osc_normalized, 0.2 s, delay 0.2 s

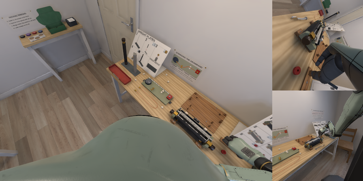R 255 -556 64, 38 -27 -89, 70 71 8, 10, tips 20 36 148, 21 76 150, 8 53 89, -13 48 80. Base. Camera 99 9 801, 54 8 -84, 15 -99 0

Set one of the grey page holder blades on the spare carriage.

[0.026, -0.014, -0.025, 0.006, 0.005, 0.003, 0.83, 0.000, 0.000, 0.000, 0.000, 0.000, 0.000, 0.000, 0.000, 0.000, 0.000, 0.000, 0.000, 0.000, 0.000, 0.000]
